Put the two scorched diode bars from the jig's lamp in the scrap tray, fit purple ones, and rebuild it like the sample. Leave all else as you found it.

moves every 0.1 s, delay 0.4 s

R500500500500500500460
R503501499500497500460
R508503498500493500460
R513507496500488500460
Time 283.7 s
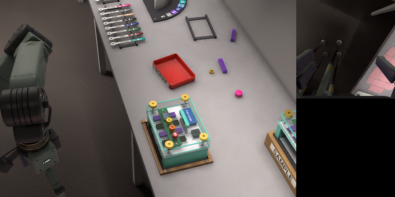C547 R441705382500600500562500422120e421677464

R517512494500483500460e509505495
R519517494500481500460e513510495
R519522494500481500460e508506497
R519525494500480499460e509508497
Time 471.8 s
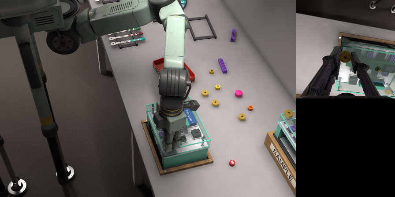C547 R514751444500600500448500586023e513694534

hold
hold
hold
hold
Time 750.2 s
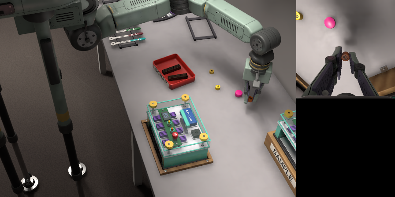C547 R586763502500600500597500475016e527709571

R460481475
R457490474
R456497474
R456500473
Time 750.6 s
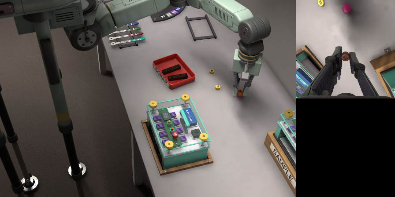C547 R573748494501600500597500475016e526701570

R455500472
R456500473
R456500473
R456500474
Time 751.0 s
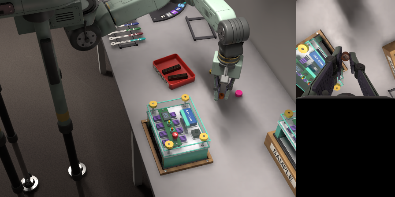C547 R555742483500600500597500475016e525697567

R457500475
R462500477
R471500482
R482500489
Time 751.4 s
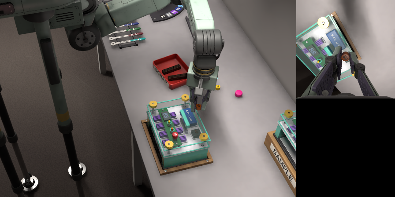C547 R535742471500600500597500475016e526694560

R493500496
R498500499
hold
hold
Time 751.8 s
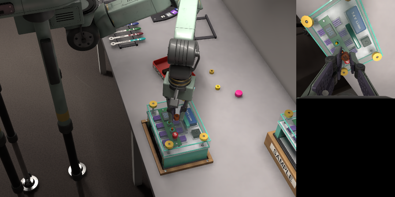C547 R519742462500600500597500475016e526691551

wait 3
R501506500
R500511500
R500516500
R500518500
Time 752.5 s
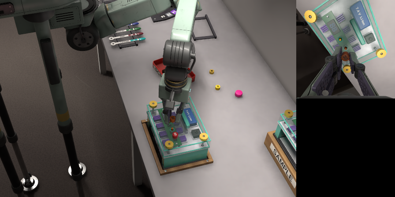C547 R517742461500600500597500475016e526690550

R500517500
R500513500
R500508500
R500505500
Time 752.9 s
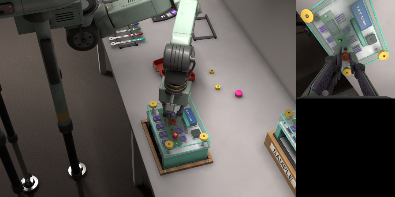C547 R517746461500600500597500475016e527692550

hold
hold
R500504500
R500507500
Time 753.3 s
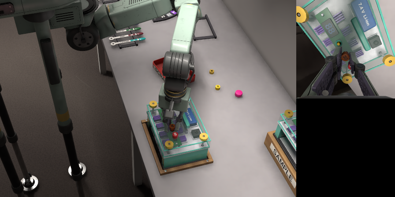C547 R517752461500600500597500475016e528695550

R500509500
R500509500
R500510500
hold
hold
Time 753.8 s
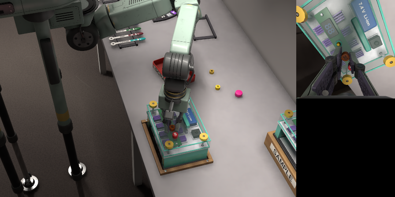C547 R517753461500600500597500475016e528695550

R500507500
R500504500
R500501500
R500499500
R500498500
hold
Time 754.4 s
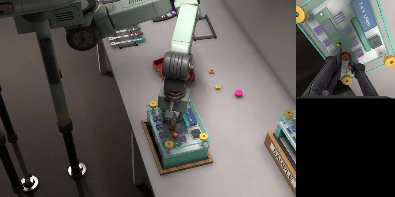C547 R517753461500600500597500475016e528695550

hold
R500498500500500500513
hold
hold
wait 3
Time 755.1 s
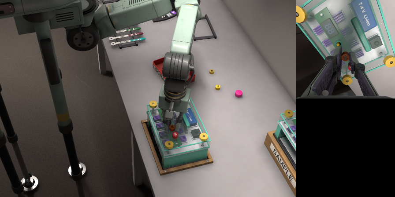C547 R517753461500600500597500475016e528695551

R500497500
R500491500
R501484501
R503479504
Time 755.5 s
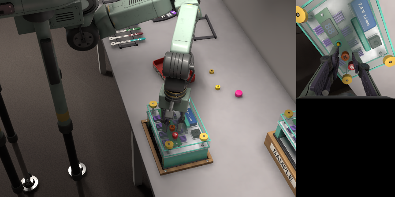C547 R517752461500600500597500475029e528695551

R508482512
R515490522
R521497532
R526500540
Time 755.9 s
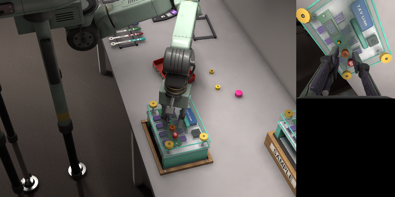C547 R518747461500600500597500475029e527693551

R528500542
R530500544
R529502544
R529506543
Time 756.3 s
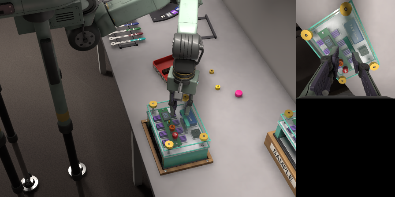C547 R525743472500600500597500475029e525692560

R528511541e490515531
R528517541e490518530
R526523539
R524528536
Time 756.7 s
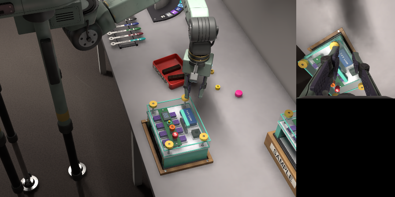C547 R537744490500600499597500475029e522696577

R523530535
R524531536
R524529535
R524526535
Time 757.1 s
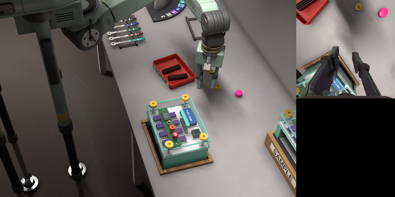C547 R549752507499600499597500475029e517703590

R519520529
R513513520500499499500
R508507511
R504503505
